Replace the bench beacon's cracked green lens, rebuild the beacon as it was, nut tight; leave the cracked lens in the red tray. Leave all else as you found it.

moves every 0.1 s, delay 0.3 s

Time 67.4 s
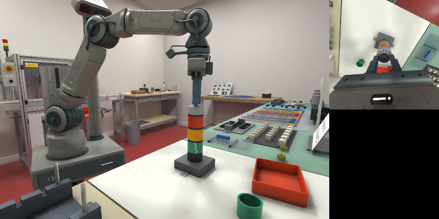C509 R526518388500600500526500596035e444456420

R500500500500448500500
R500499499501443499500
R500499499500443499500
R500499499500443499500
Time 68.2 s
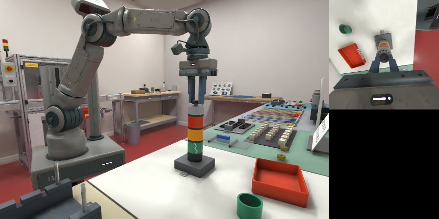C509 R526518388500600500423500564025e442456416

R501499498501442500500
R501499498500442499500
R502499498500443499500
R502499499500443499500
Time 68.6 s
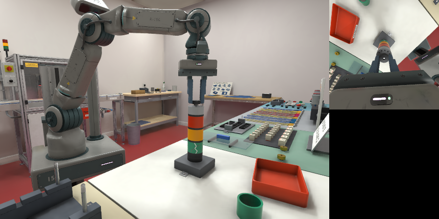C509 R526518389500600500401500487025e441456413

R502499499500442499500
R502499499500442499500
R502499499500443499500
R503499499501443499500
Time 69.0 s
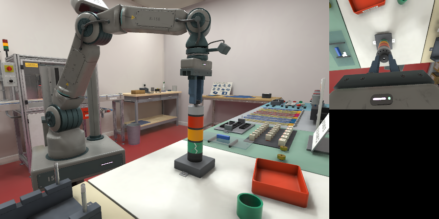C509 R526518388499600500441500419025e440456409

R503499500501442499500
R502498500501442499500
R502498500501443499500
R502498501501443499500
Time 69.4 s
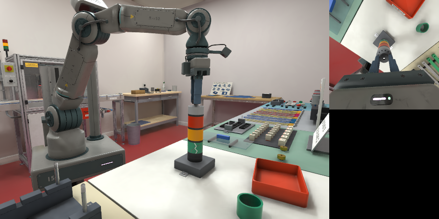C509 R526518388499600500519500402025e439457406

R502498501501442499500
R502498501501442500500
R501498501501442500500
R501498501501442500500
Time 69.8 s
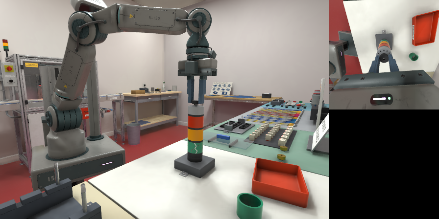C509 R526518388500600500584500446025e438458402

R501498501501443500500
R501497501500443500500
R500497501500442500500
R500496501500442500500
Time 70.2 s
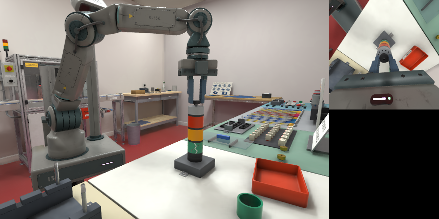C509 R526518388500600500597500526025e438459398

R500495501501446500500
R500495501501458500500e500506487
R500495501500470500500e502515476
R500494500500480500500e502521470
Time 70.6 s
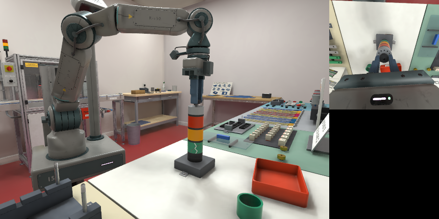C509 R526518388500600499547501588025e438461393

Re502516479
R499494500500498499500
R500494500500500499500
hold
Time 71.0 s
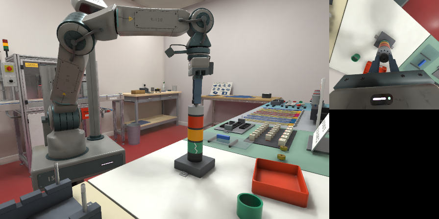C509 R526518389499600500501500600025e438467384

hold
R500494500500513499510
R499495500500526499500
R499497500500541500500
